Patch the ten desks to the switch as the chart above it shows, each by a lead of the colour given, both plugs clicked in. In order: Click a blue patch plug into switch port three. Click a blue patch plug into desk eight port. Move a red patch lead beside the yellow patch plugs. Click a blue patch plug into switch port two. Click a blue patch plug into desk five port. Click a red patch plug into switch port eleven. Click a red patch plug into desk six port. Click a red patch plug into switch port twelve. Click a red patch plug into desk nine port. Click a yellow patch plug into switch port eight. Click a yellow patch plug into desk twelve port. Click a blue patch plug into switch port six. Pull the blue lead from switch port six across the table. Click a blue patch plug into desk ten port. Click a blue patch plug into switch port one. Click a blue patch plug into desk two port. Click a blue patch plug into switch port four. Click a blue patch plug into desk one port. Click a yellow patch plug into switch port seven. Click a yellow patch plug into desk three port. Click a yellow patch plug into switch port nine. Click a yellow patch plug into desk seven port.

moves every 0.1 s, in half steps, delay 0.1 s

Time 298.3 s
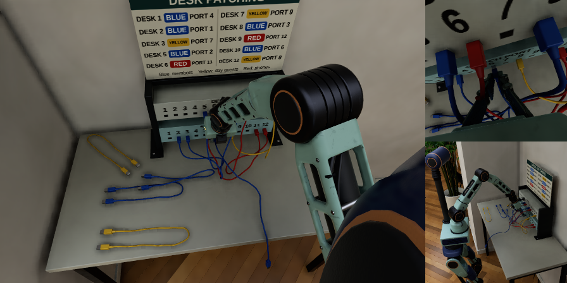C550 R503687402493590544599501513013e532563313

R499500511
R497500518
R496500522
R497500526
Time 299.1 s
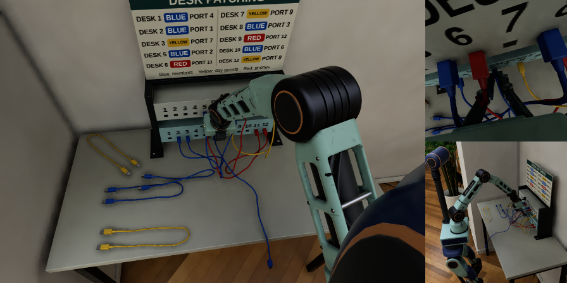C550 R502687404493590543599501514013e533565315

R499500504
R500500500
R501500498
R501500498
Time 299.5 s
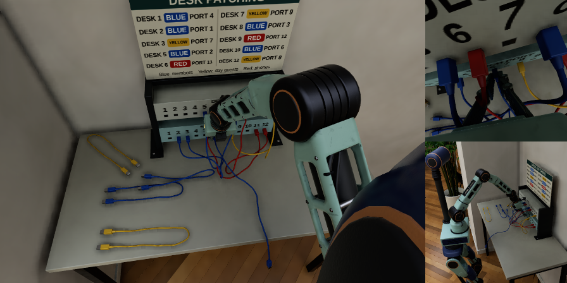C550 R502687404493589544599501514013e532564314

hold
hold
R501500496
R500500494
hold
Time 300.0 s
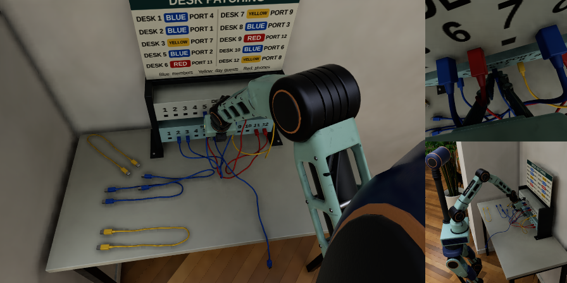C550 R502687404493589545599501514013e532564314

hold
R500498500
R500498506
R498498513
R498500520
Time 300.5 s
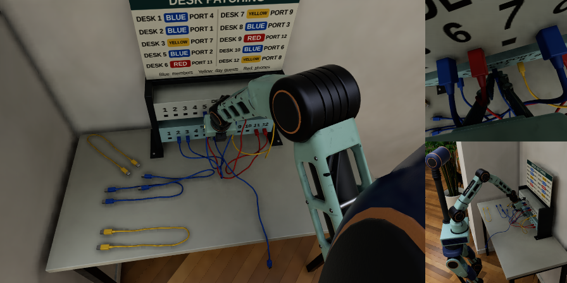C550 R502687404493590544599501514013e532564315

R498500520
hold
hold
R499500509
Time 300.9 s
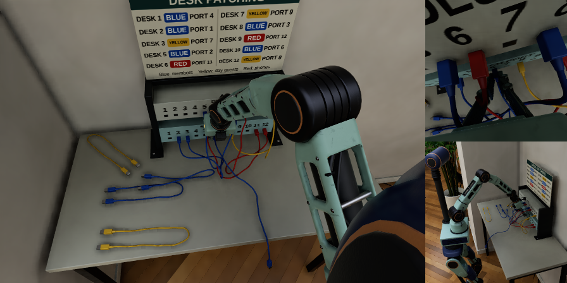C550 R502687404493590543599501514013e533565315

R501500502502500501511
R500500500
hold
hold
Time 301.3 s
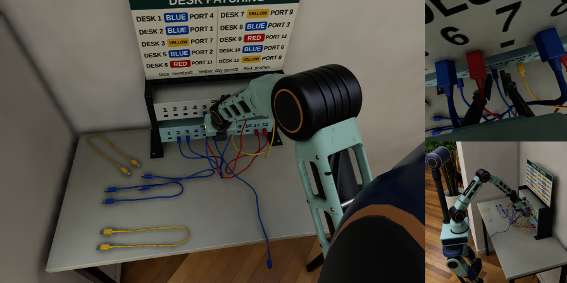C550 R502687404493590544599502514024e533564314

R499498498
R503480495
R509458489
R529438472
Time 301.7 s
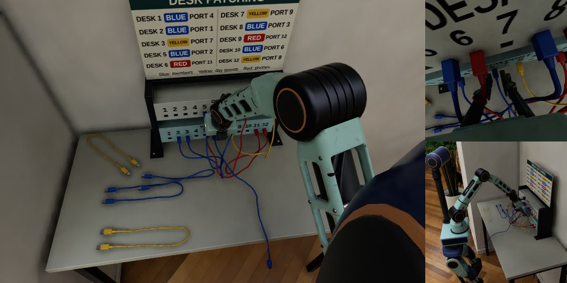C550 R503682403493590544599502514024e534561312

R546424459
R543408462500500500500
R529402472499496498500
R521410479498484499500
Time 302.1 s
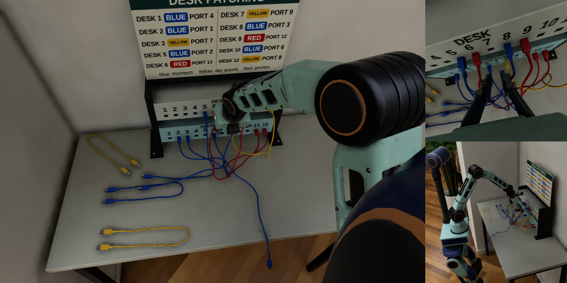C550 R511663395492589545599501515024e544549298

R516424478496474499503
R520448477495468497500
R518472476495462497500
R517492474496462499500
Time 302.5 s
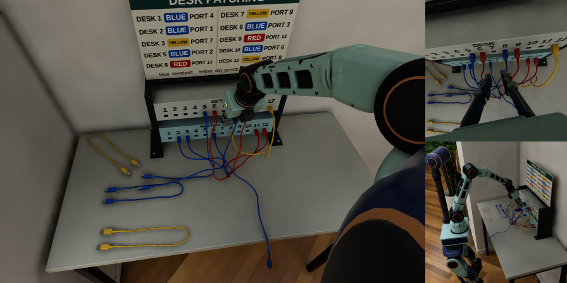C550 R514652391485590540594500534027e553544293

R520502475498462499500
R519508473498462499500
R517512474495462497500
R516514476497462497500
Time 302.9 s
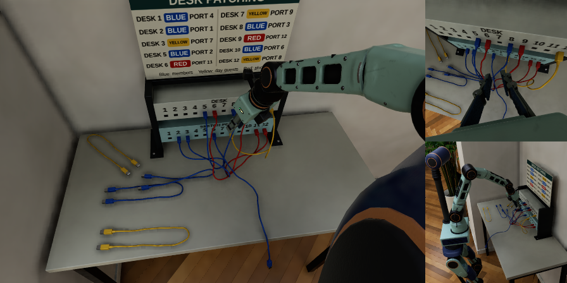C550 R518652385475591533580501560027e561543291

R516514476498462499500
R516516476498462499500
R516518476497462497500
R516518476497462497500
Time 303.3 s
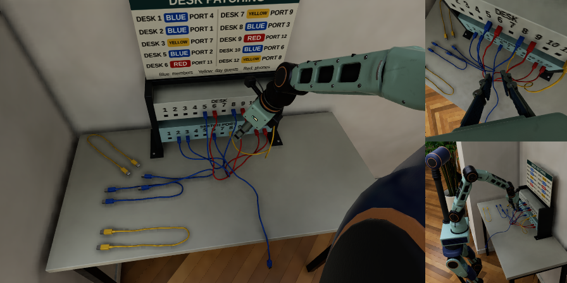C550 R522656379468592521557501582027e570545293

R516516478497462497500
R514516477499462496500
R514518477499464496500
R513518475499464496500
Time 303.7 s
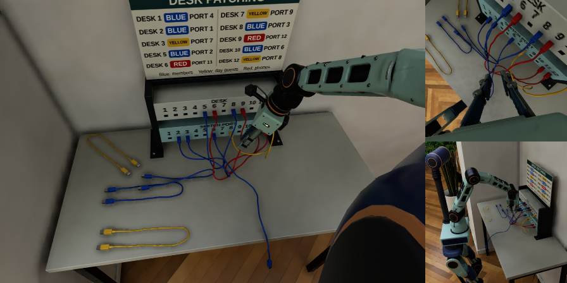C550 R525659375466593512534500594027e574547295

R514518477499462496500
R513516475499462496500
R513516475499462496500
R513516473499462496500e523514514
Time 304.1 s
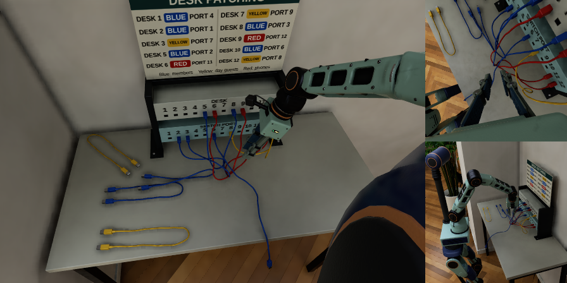C550 R528663369466594502506500600027e578549298

R513518475499462496500e523514514
R513518473499462498500
R510518472501464498500
R510518472501464496500
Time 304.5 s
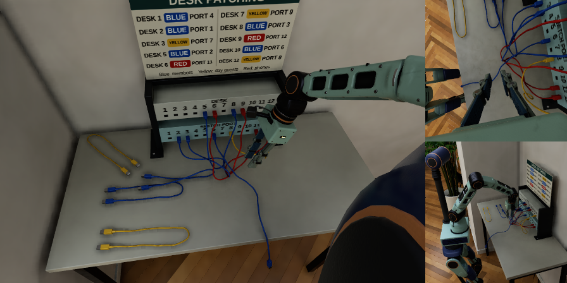C550 R531667363470595492474500597027e583552301

R510516472501462496500
R511516474501462498500
R510516472501464498500
R510516470501462496500
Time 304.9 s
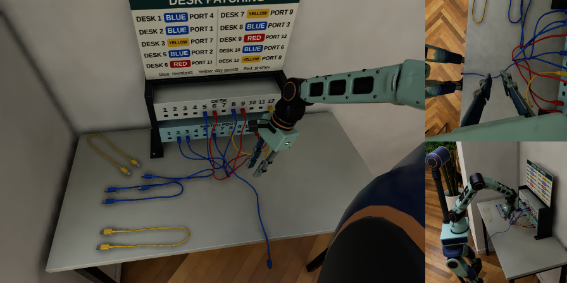C550 R533670356475596485447500585027e584554303

R510516470501462496500
R510518470501462498500
R511518467501464498500
R509516468503464497500
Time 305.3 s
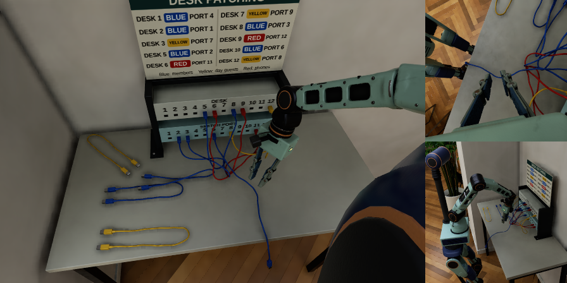C550 R536674349483596480425500566027e585554303

R507516469503462497500
R506516467502462499500
R506518467502462499500
R508516466503464497500
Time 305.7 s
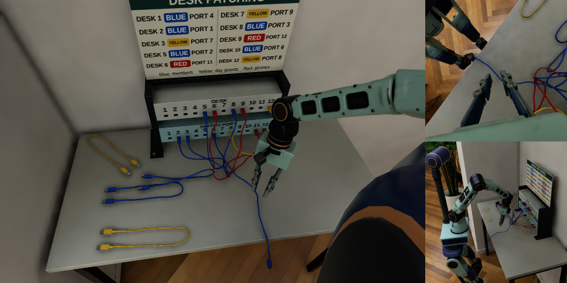C550 R537678342490597478409500542027e585554303

R506516467503464497500
R506516467502462499500
R506518467502462499500
R508518466502462499500
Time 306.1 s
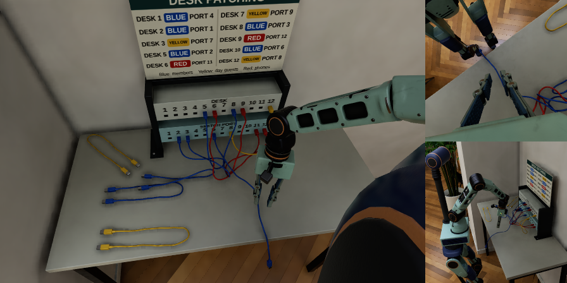C550 R539682335497598479401500515027e585554302

R506516467504462501500
R507518469504464501500
R507520469502464499500
R507522469502466499500
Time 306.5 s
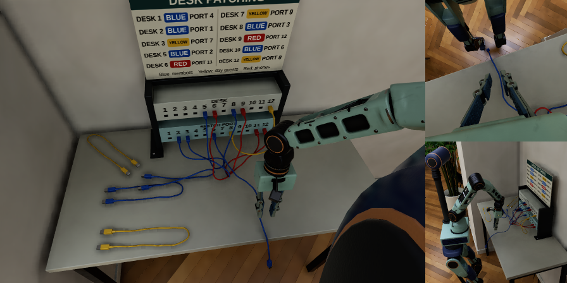C550 R541686327503598481401500486027e585553302

R506524473502468501500
R506528477502476501500
R504532486500484500500
R500520494500490500500
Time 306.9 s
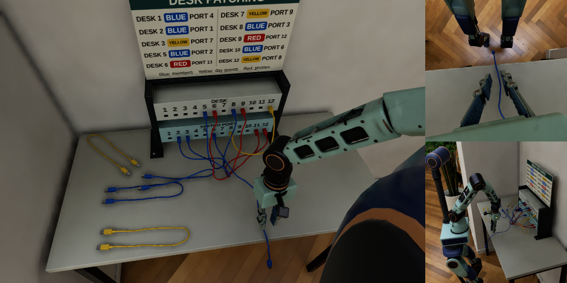C550 R542692323506598483405500467027e584555304

hold
hold
hold
R498524501500500500492
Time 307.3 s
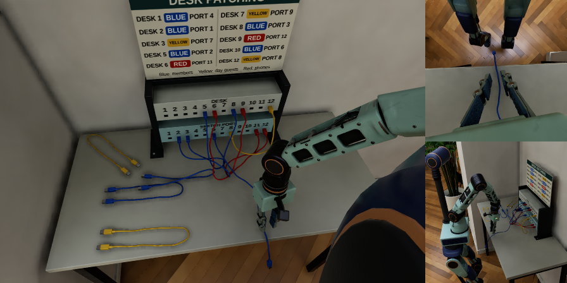C550 R542693322506598483406500466027e584555305

R496546499
R496550499
R498542499
R499532498
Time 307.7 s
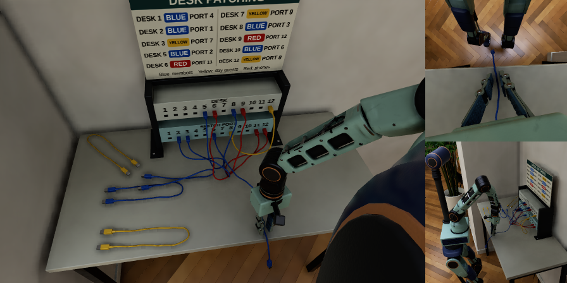C550 R541702322506598483406500466019e582560311

R498520501
R500510500
R500504500502500499491
R500504500500500500491
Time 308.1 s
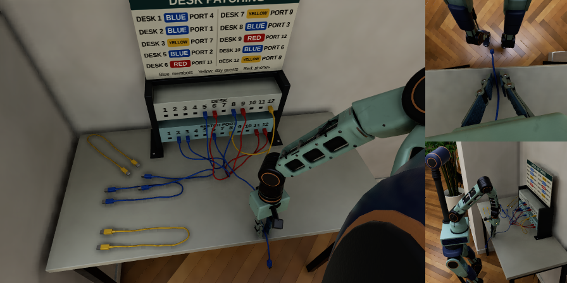C550 R541705322506598484406500466019e581562315

R500504500500500500491
R502504501500502500489
hold
hold
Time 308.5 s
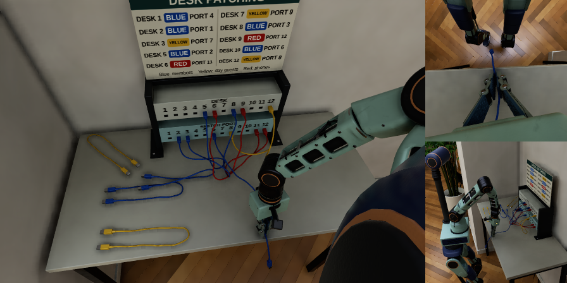C550 R541705322505598484406500466004e581562315

hold
hold
hold
hold
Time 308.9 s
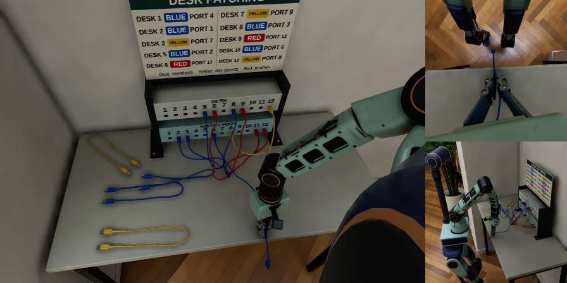C550 R541705322506598484406500466003e581562315

hold
R500478500
R500454500500506500500
R502444499500518500500
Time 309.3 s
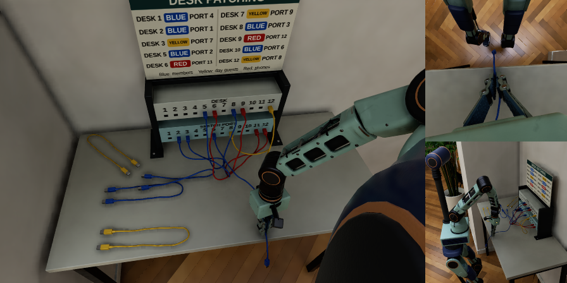C550 R541702322506599484406500467003e581561313

R501444502498530501500
R497446503498536501500
R492450507498538501500
R484456509498538501500
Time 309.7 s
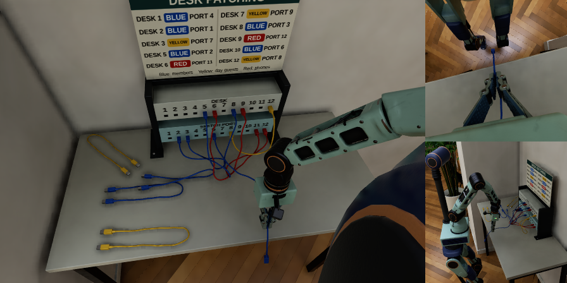C550 R540689323501599483400500493003e583552300

R479460515498538501500
R474466516500536500500
R467472521500536500500
R461480524500536500500
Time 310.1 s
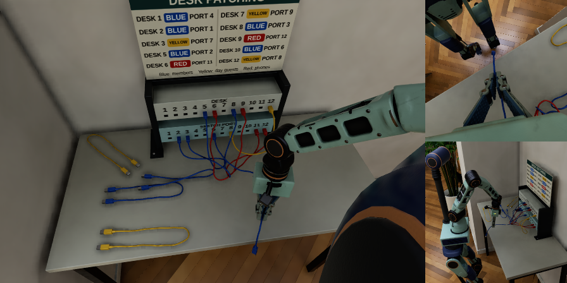C550 R535681326497599483402500518003e581549296

R460488525500538500500
R460494525501538502500
R460496525501538502500
R460498525500538500500
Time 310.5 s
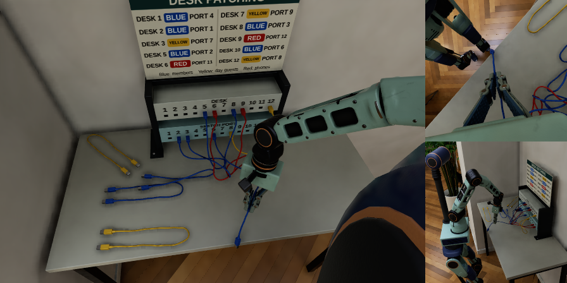C550 R526679331492598484411500545003e577548297

R458500526500536500500
R458498526501536502500
R458498526502536501500
R460500525502536501500
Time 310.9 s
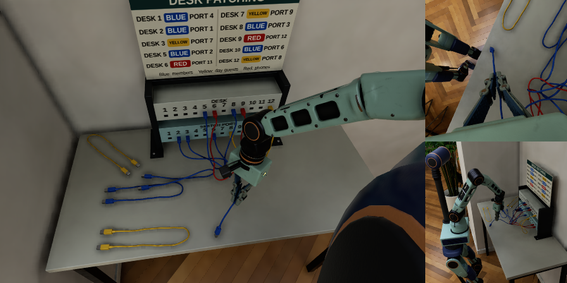C550 R516679338488598488430500571003e571550301

R460504525500536500500
R460510525500538500500
R461516522501538502500
R464524519501538502500
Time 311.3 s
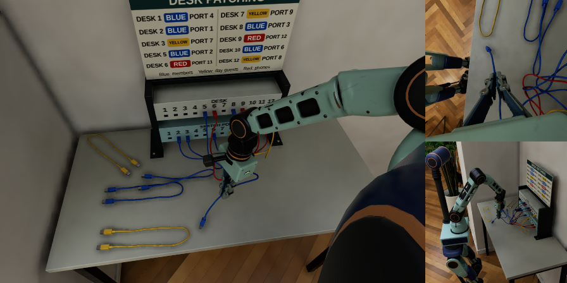C550 R507681343485598491453500588003e565551305

R470532518500536500500
R476548516502532499500
R481560512502526501500
R488568508502514501500
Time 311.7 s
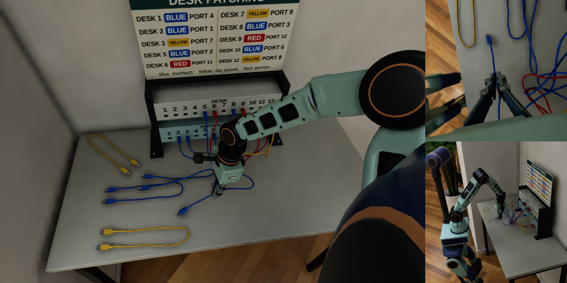C550 R502689346483598495474501596003e559555310

R497568503
R501556502
R500540500500500500523
R500520500
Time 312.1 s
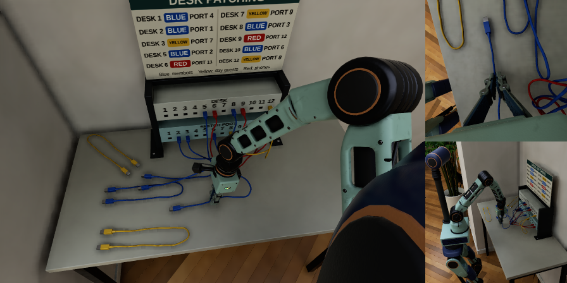C550 R501704347483598496477500597006e554563319

hold
hold
hold
hold
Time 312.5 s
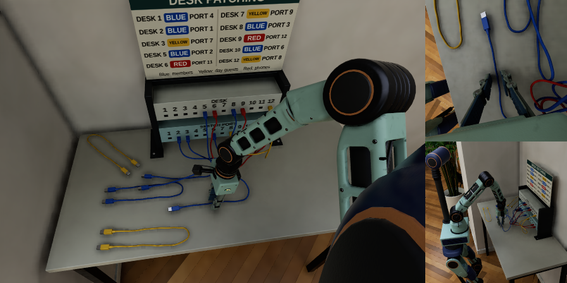C550 R501704347483598496477500597026e554563319

R499474496
R496448489501502502500
R489442464499502504500
R476450443498500507500
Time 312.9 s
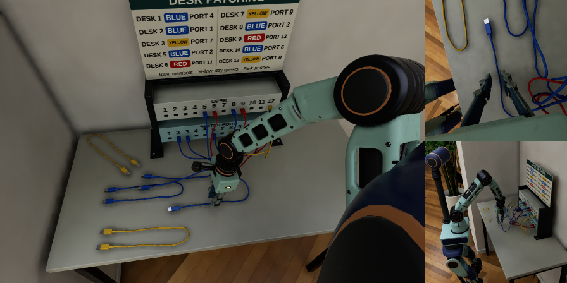C550 R500696343481598496478500598026e556557313

R450464446497500509500
R426474464497502509500
R415480497497502509500
R413484523497500509500
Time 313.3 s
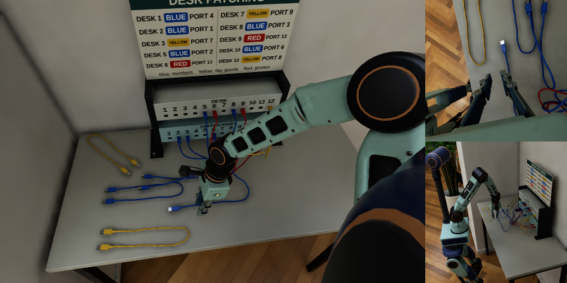C550 R486689336475597495479500598026e553555310

R422496532497500509500
R436510530498500507500
R460524519
R481528508501502504500
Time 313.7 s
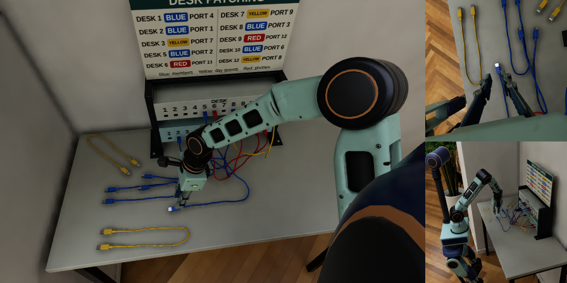C550 R472690341471595493479501598026e549560315

R495518504
hold
R502500499
hold
